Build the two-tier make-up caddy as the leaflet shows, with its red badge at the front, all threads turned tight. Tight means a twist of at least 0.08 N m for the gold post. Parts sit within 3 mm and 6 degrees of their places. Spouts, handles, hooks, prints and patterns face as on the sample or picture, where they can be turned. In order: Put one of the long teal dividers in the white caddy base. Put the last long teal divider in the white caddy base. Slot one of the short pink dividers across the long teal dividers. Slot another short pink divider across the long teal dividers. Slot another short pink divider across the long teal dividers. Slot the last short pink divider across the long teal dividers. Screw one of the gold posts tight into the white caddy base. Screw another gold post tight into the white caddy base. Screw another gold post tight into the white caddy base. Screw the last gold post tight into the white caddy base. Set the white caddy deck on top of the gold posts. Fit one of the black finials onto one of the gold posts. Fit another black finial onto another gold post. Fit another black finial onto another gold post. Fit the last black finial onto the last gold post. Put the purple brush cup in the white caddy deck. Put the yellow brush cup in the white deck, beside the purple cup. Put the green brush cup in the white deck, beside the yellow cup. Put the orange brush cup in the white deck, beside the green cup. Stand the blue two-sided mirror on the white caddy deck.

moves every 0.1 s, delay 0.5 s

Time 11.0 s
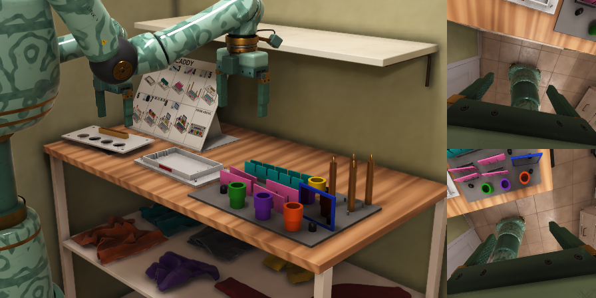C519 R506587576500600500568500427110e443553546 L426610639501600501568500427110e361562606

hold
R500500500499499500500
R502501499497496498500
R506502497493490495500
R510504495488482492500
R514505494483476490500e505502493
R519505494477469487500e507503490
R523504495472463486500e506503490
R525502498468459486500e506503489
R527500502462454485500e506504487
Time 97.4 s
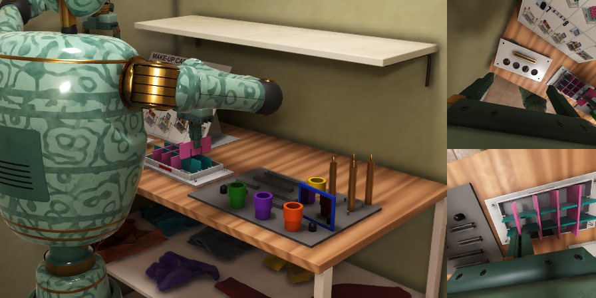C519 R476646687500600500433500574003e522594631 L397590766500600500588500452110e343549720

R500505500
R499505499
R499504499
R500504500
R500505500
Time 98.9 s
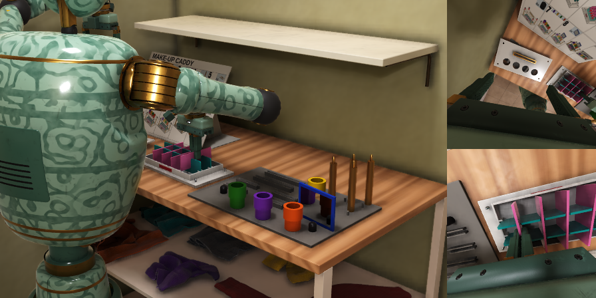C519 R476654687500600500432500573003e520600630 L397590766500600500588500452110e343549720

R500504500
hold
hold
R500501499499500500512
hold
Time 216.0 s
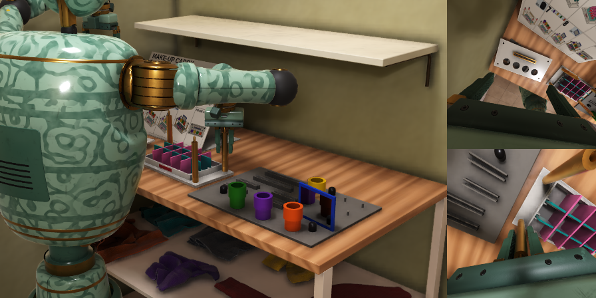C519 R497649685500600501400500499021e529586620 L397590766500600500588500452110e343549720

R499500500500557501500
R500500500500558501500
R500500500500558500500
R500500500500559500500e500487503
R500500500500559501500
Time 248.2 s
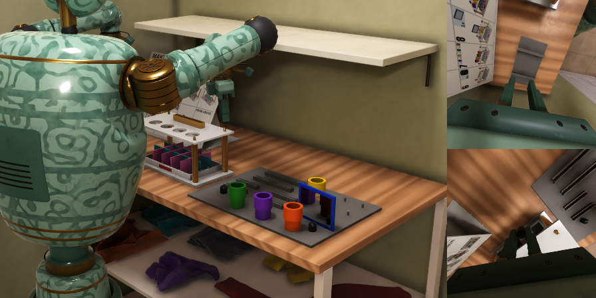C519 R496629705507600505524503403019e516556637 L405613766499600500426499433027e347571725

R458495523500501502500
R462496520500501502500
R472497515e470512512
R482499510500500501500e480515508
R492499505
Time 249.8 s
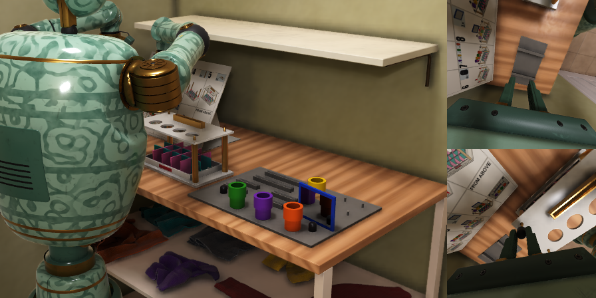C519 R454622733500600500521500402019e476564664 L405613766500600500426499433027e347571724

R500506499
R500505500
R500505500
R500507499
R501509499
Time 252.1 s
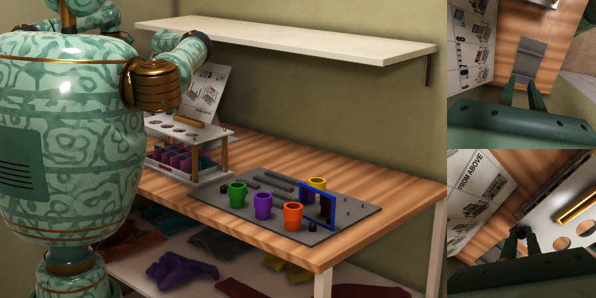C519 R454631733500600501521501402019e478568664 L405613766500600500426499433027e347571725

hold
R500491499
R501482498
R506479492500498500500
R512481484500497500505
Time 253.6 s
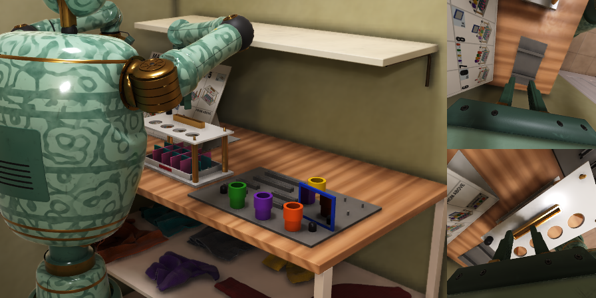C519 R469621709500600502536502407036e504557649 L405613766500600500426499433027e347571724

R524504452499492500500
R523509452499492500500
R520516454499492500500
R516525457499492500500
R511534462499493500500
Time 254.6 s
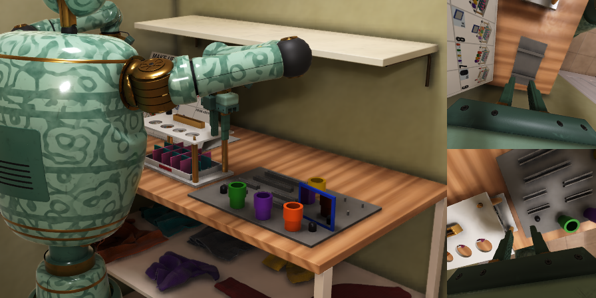C519 R494632659499600503561502421036e535563602 L405613766500600500426499433027e347571724

R501508495
R500502498
hold
hold
R500506500
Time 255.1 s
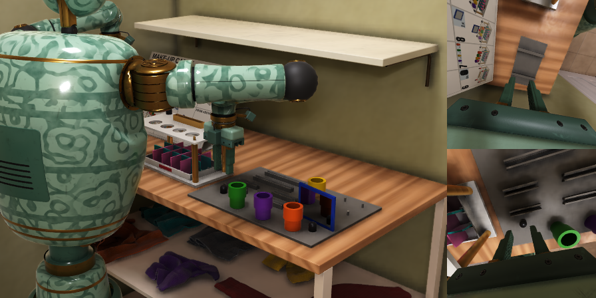C519 R496651648499600501568501427036e537575591 L405613766500600500426499433027e347571724

R499513500499500499500
R499519500
R499520500
R500518499
R499513499
R499507500
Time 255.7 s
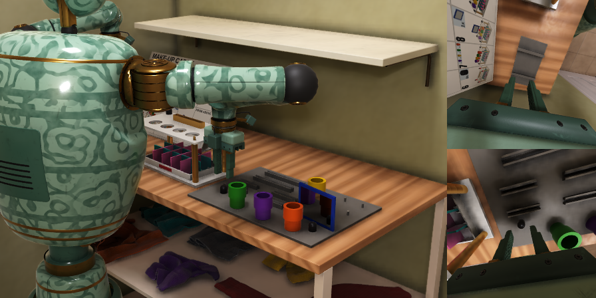C519 R496653647499600501568502427036e537577590 L405613766500600500426500433027e347571724

hold
hold
R500499499500500500464
hold
hold
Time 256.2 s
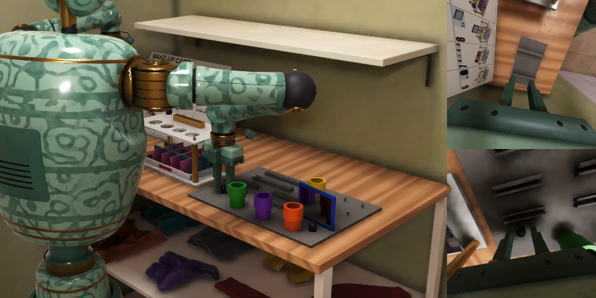C519 R496663647500600500569500427036e536581594 L405613766500600500426499433027e347571724

hold
hold
hold
R500491500
R500481501
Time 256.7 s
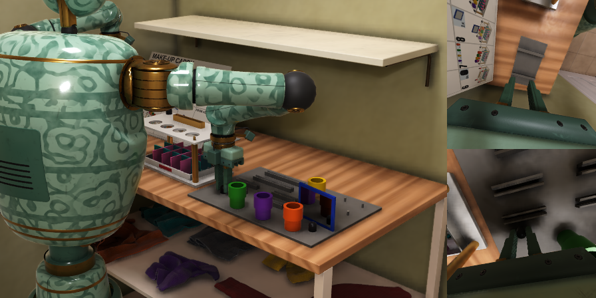C519 R496663647500600500568500427019e536581594 L405613766500600500426499433027e347571724

R499469503
R497461506501500500500
R494456511
R491454515
R486455520
R482458525
R477465529
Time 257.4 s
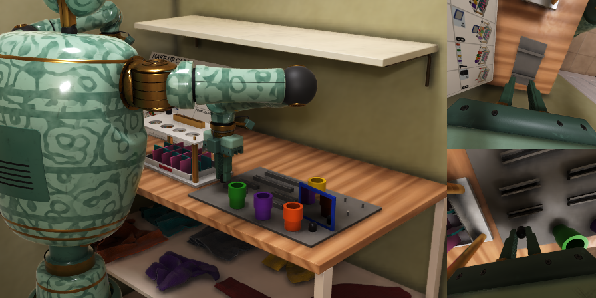C519 R495653648500600501568501427019e537578592 L405613766500600500426499433027e347571724

R472472532500501500500
R468479534
R465486535500500500500
R464492535
R463496536
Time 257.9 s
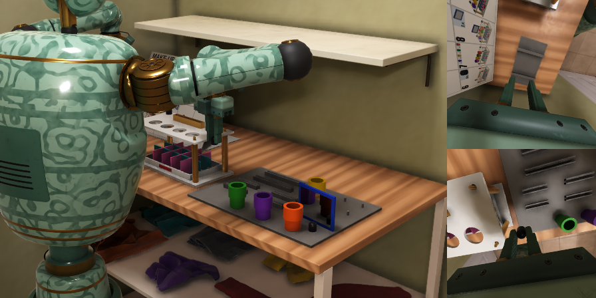C519 R488629659500600501568501427019e535565601 L405613766500600500426499433027e347571724

R462500535
R461502535500500501500
R462503534
R462504534
R462503534501501500500
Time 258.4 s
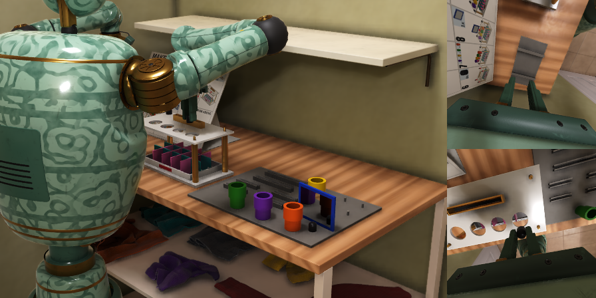C519 R470621678501600500568500427019e524555627 L405613766500600500426499433027e347571724

R462502534
R465502531
R470502527501500501500
R479502520
R486502513
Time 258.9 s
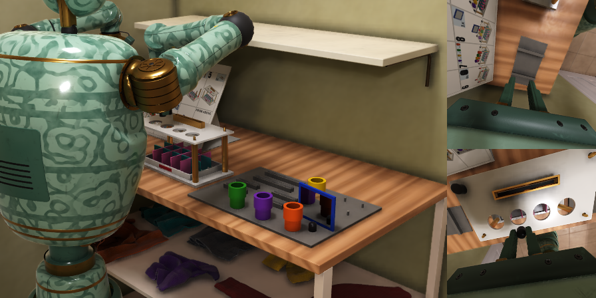C519 R449622697500600499568499426019e504554649 L405613766499600500426499433027e347571724

R494502507
R499501502
R500500499501500500500
hold
hold
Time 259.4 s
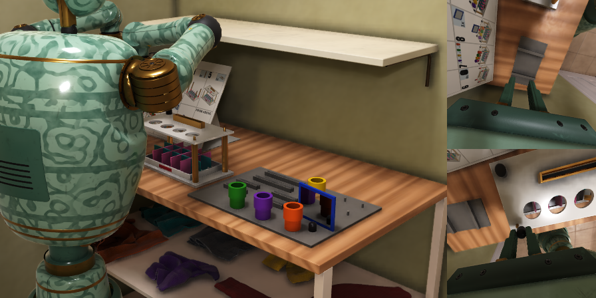C519 R433623712500600499567500426019e484558661 L405613766500600500426499433027e347571724

R500502499
R499505499
R499507499
R499507499
R499507499
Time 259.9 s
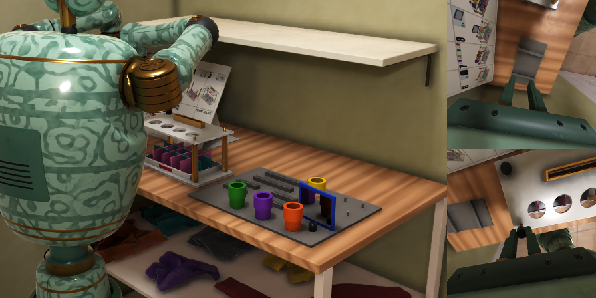C519 R432623713500600500567501426019e482558661 L405613766500600500426499433027e347571724

R499506499
R500506499
R500505500
R500505500
R500505499
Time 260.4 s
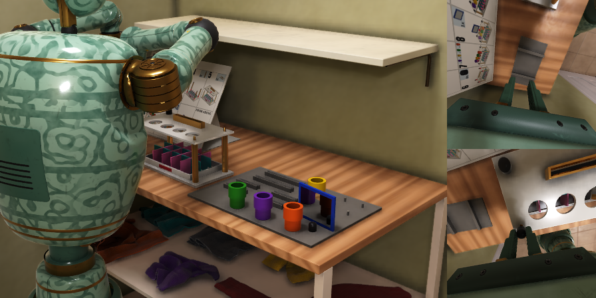C519 R432626713500600500567500426019e482560662 L405613766500600500426499433027e347571724

R500507499
R500508499
R500509499
R500509499
hold
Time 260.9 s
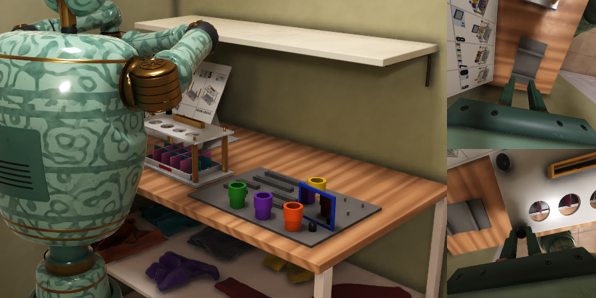C519 R432629713500600501567501426019e482562662 L405613766500600500426500433027e347571724

hold
hold
R500502499
R500499499
R500498499
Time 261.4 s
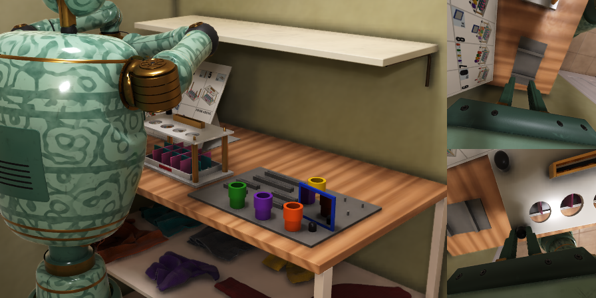C519 R432631713500600501567501426019e482563662 L404613766500600500426500433027e347571724

hold
hold
R500499499
hold
hold
hold
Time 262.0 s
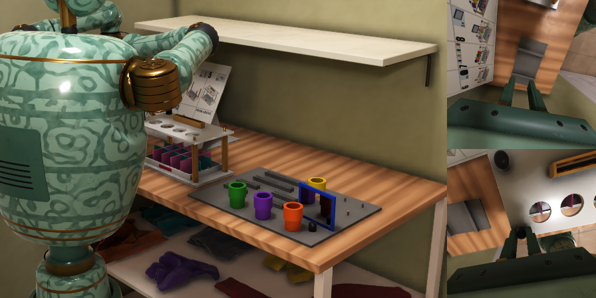C519 R432631713500600500567501426019e482563662 L405613766500600500426499433027e347571724

R500499499500500500512
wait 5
R500490499
R501481498
R507479494
R515481488
R528487480500499500500
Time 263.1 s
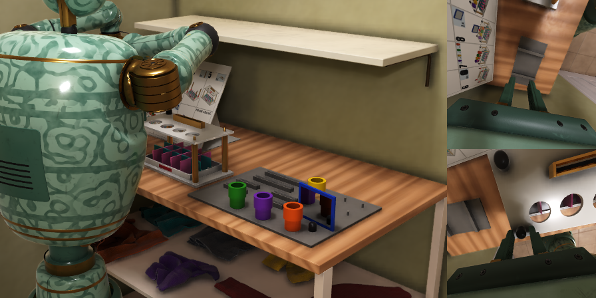C519 R432631713500600500567501426031e482563662 L405613766500600500426499433027e347571724

R537494473500498500505
R541499469499498500500
R542503468499498500500
R543504467499498500500
R543504467499498500500
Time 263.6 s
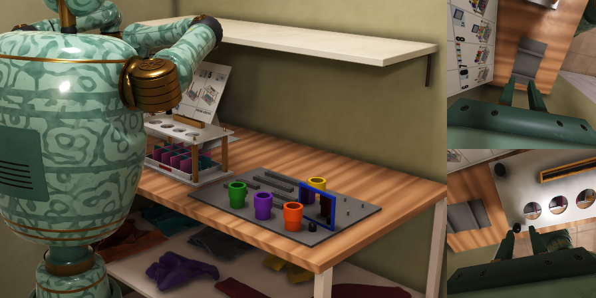C519 R435623710500600501567501426031e486557660 L404613766500600500426500433027e347571724

R542504467
R541504467499498499500
R542504467499498499500
R543504466499498500500e530511454
R543506466499498500500e527513452
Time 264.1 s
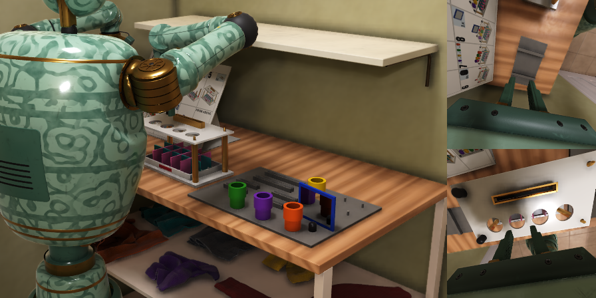C519 R457622694499600501570501429036e509555645 L405613766500600500426499433027e347571724

R541508467499498500500e522514452
R541510467499498499500
R541511467499498499500
R540513467
R540515467500499500500
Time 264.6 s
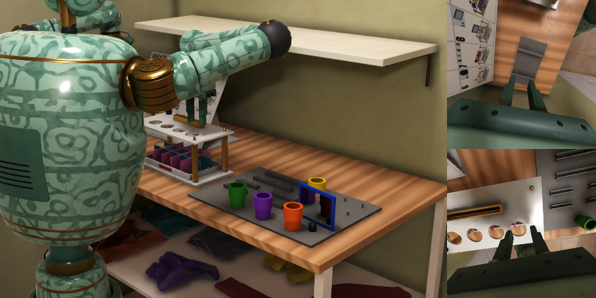C519 R480624676499600501572501431036e527558622 L404613766500600500426499433027e347571724

R540517468500498500500
R539517468499498499500
R538518468499498499500
R538518468
R538518468500499499500
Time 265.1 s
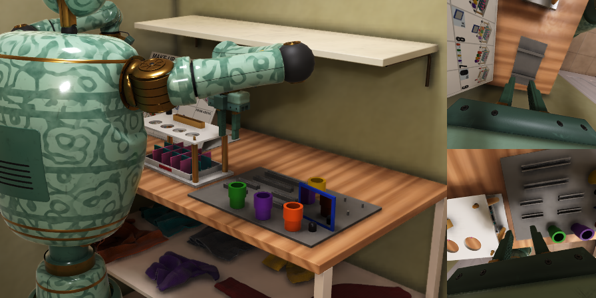C519 R502630658499600500575501434036e536566594 L405613766500600500426500433027e347571724

R538517468500498499500
R538516468500498499500
R538516468500498499500
R536516472
R532514477500498499500
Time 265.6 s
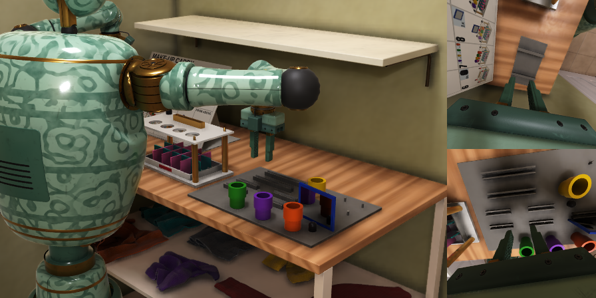C519 R523640640499600500577501436036e534575569 L405613766500600500426499433027e347571724

R525510485
R517507491
R508503496
hold
R500499500
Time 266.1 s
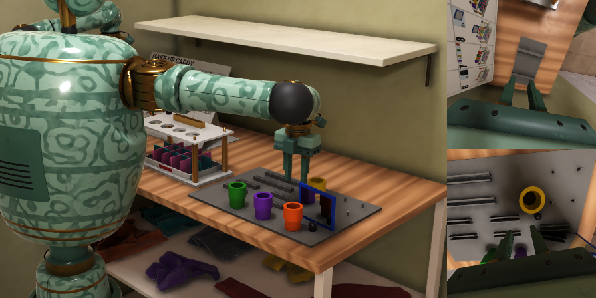C519 R544649623500600501579501439036e529578554 L405613766500600500426500433027e347571724

hold
R500501500
R500506501
R501512501500499500500
R501517501
R500520500
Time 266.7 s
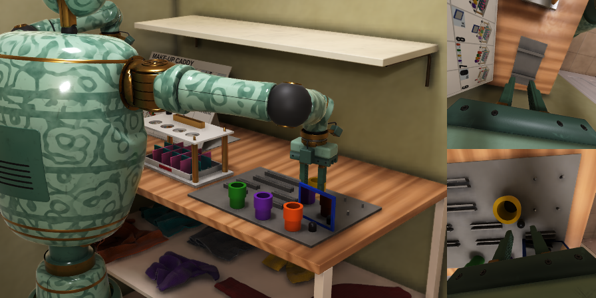C519 R552653618500600501580500440036e528578553 L405613766500600500426500433027e347571724

R499518500
R500512500
R500506499
hold
hold
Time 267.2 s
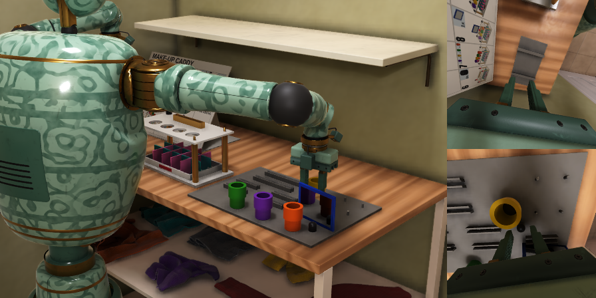C519 R553658619500600501580500441036e529578555 L405613766500600500426499433027e347571724

R499499500500500500464
hold
hold
hold
hold
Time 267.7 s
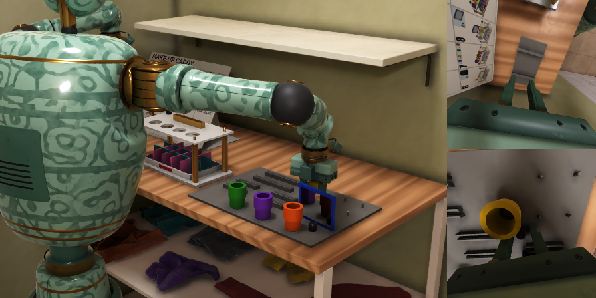C519 R553664619500600501580500441036e530579557 L405613766500600500426500433027e347571724

hold
R498491501
R494483502
R482480507
R470479513
R462478520500501500500
R459478525500501501500
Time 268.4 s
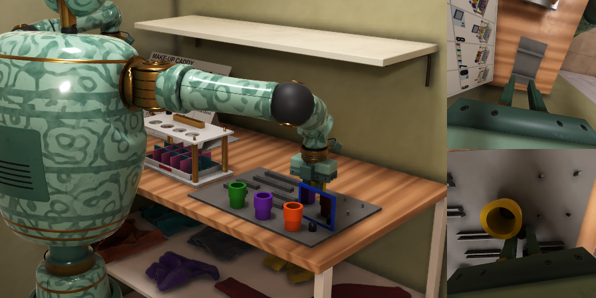C519 R552664619500600501580500441019e530579557 L405613766500600500426499433027e347571724

R457478527
R457479527
R457479527e511492531
R457479527e510488536
R458478527e509486538
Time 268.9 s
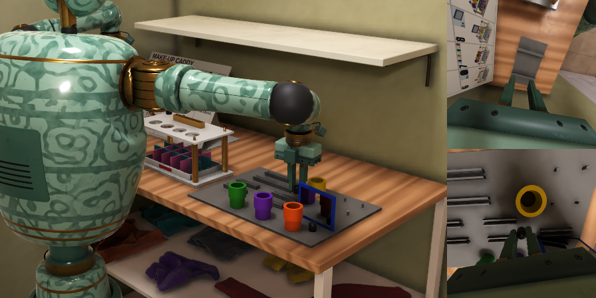C519 R541653625501600501580500440019e529578556 L405613766500600500426499433027e347571724

R458479526
R457478526
R457478526
R456478526501500500500
R457479525
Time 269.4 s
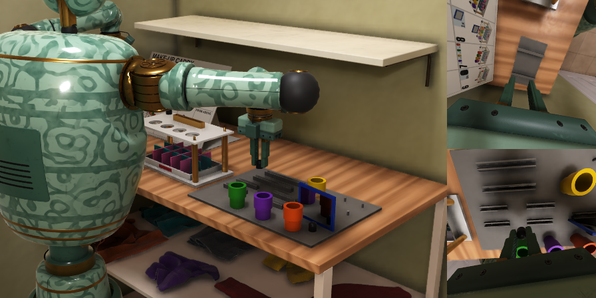C519 R517641640500600501580500440019e535574571 L405613766500600500426499433027e347571724

R459482523
R463486521
R471493516
R481498510
R491500505
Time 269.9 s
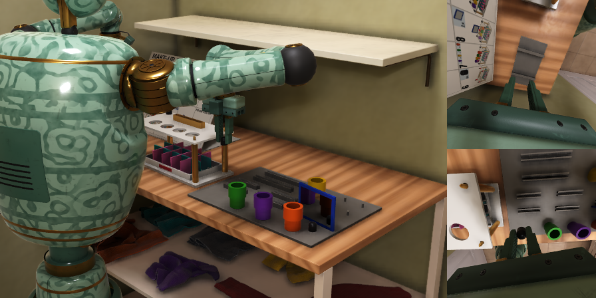C519 R494629654501600501580500440019e536565596 L405613766499600500426499433027e347571725

hold
hold
hold
R500503500
R500506500500500501500
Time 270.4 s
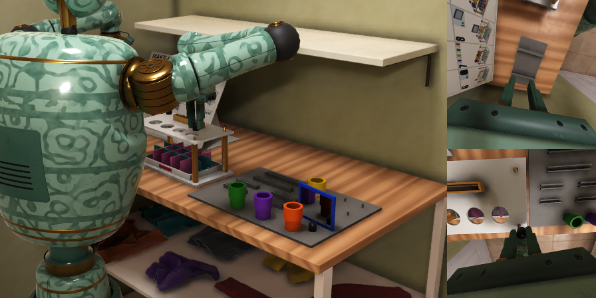C519 R476623665501600501580500440019e529557617 L404613766500600500426499433027e347571725

R500507500
R500507500
R500506500
R499506500
R499506499
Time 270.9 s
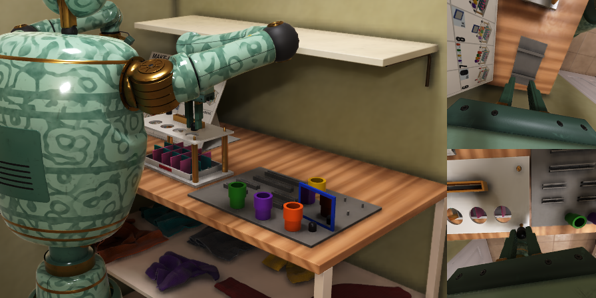C519 R476624665500600501580500440019e529557617 L405613766500600500426500433027e347571725

R500505499
R500505500
R500505500
R500507500
R500508500
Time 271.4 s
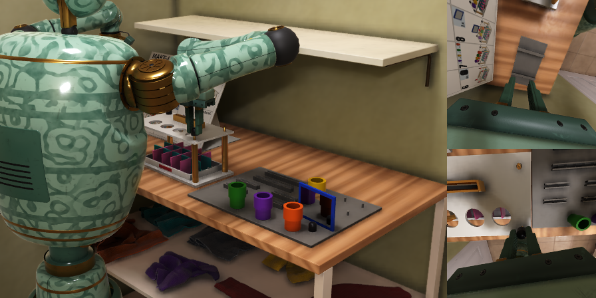C519 R476628665499600501580501440019e529560618 L405613766500600500426499433027e347571725

R500509500
R500508500
R500508500
R500507500499500501500
hold
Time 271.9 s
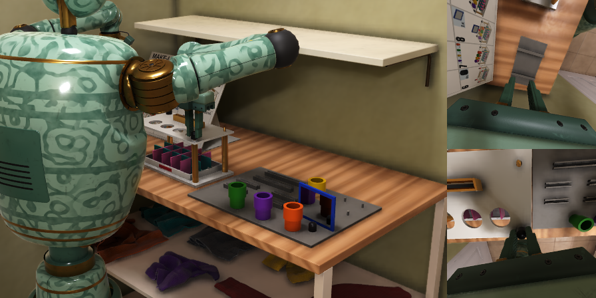C519 R476630665499600501580501440019e529561618 L404613766500600500426500433027e347571725

hold
R500502500
R500499500
R500498500
hold
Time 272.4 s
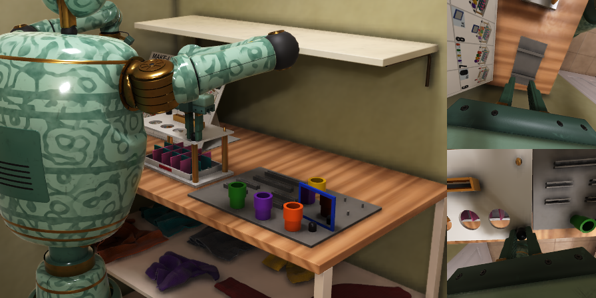C519 R476632665499600501580501440019e530562619 L404613766500600500426500433027e347571725

hold
R500499499
hold
hold
hold
hold
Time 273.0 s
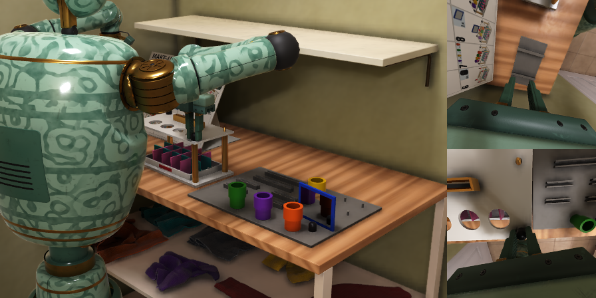C519 R476632665499600500580501440019e530562619 L405613766500600500426500433027e347571725

hold
hold
hold
R500500499500500500512
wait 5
R500489500
R501480500
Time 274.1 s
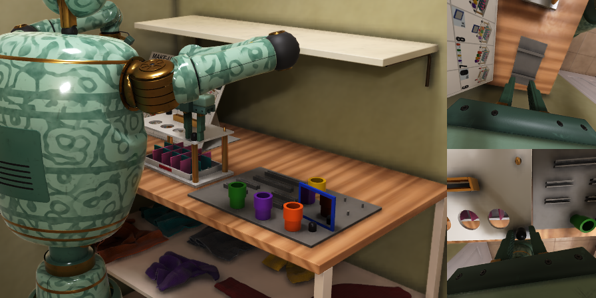C519 R476632665499600500580501440031e530562618 L405613766500600500426499433027e347571725

R505478495500501500500
R511481489500503500505
R521489480500504500500
R530497471500505500500
R535505466499506500500
R537510464499507500500
R537513464499507500500
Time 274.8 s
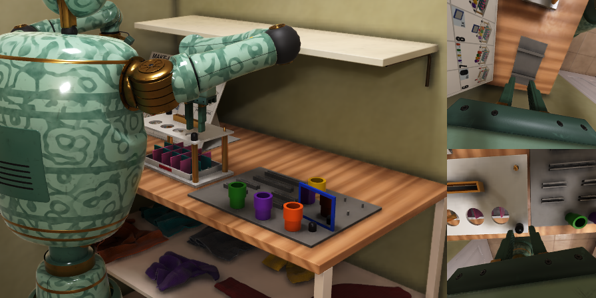C519 R477624664499600501579502439031e530558616 L404613766500600500426499433027e347571725

R536514464499507499500
R535515463499507499500
R536515462500507499500
R536515461500507499500
R535514461499508499500
